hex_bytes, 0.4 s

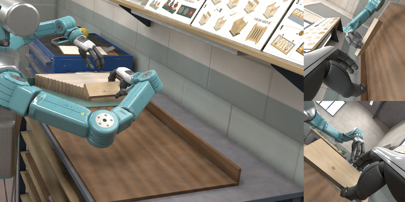R -95 512 1724, -40 75 53, -41 -66 63, 51, tips 15 12 125, 21 78 125, 5 79 125. L -190 477 1887, 47 88 1, -61 31 73, 40, tips 15 -19 124, 21 -75 125, 4 -75 125. Base. Camera 696, 3 31 95, 100 -10 0

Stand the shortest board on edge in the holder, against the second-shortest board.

6F8BDA9E464284F7479DD80080080080080080080080080092E63F670B208576F993E800800800800800800800800800800800800
